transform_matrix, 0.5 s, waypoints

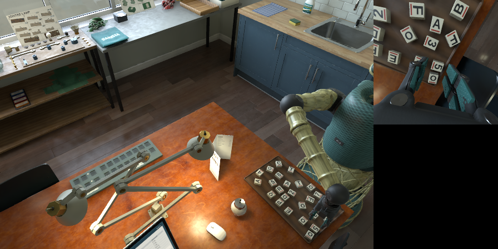R 684 307 93, -1 0 -100, -29 96 0, 46. Base. Camera 1460 543 1301, -29 -64 -71, -90 44 -3
matrix: -0.957 -0.290 -0.007 0.684 -0.290 0.957 -0.003 0.307 0.008 -0.001 -1.000 0.093; gripper: 0.046
base: 0.000 0.000 0.000

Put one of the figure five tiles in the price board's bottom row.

matrix: -0.957 -0.290 0.001 0.692 -0.290 0.957 0.002 0.315 -0.001 0.002 -1.000 0.067
